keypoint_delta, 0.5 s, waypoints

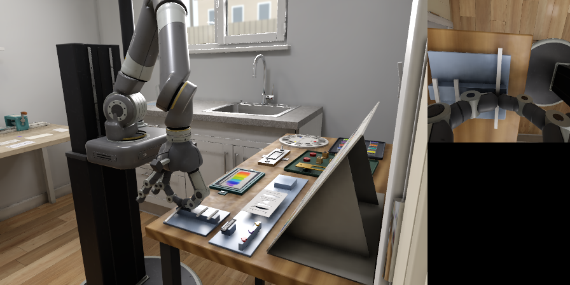R -88 352 697, 0 100 0, -86 0 51, 0, tips 0 -13 158, 30 116 164, 0 8 160, -30 116 164. Camera 379, -1 26 97, 100 2 0

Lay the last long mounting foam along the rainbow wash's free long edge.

R503476503t500502499i500495504m500497498r500495504
